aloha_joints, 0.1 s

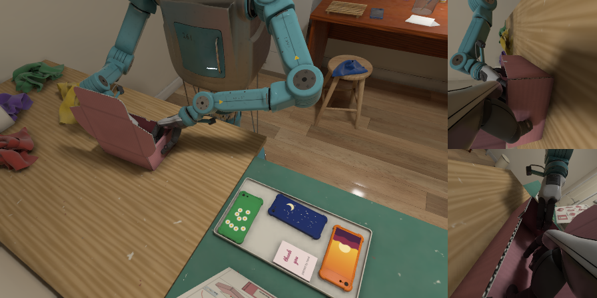R joints 41 21 -35 93 59 -76 -50, 505 -80 9, 15 1 -99, 10 99 2, 36, tips 15 12 115, 15 84 117, 6 43 74. L joints 66 44 -88 113 21 -30 -8, 510 61 42, 70 -6 -71, 1 100 -7, 4, tips 16 -40 122, 21 -58 125, 4 -59 124. Torso joints 270. Base. Camera 879 546 664, -56 -36 -75, -48 87 -6
[1.157, 0.763, -1.532, 1.978, 0.363, -0.531, -0.146, 0.04, 0.016, -0.040, 0.122, 0.021, -0.058, 0.125, 0.004, -0.059, 0.124, 0.720, 0.360, -0.609, 1.622, 1.023, -1.334, -0.881, 0.38, 0.015, 0.012, 0.115, 0.015, 0.084, 0.117, 0.006, 0.043, 0.074, 0.270, 0.000, 0.000, 0.000]

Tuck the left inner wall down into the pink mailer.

[1.137, 0.742, -1.521, 1.973, 0.327, -0.585, -0.135, 0.00, 0.012, -0.054, 0.116, 0.020, -0.048, 0.121, 0.004, -0.052, 0.121, 0.706, 0.357, -0.621, 1.587, 1.013, -1.320, -0.902, 0.34, 0.016, 0.014, 0.116, 0.017, 0.081, 0.118, 0.007, 0.043, 0.074, 0.270, 0.000, 0.000, 0.000]
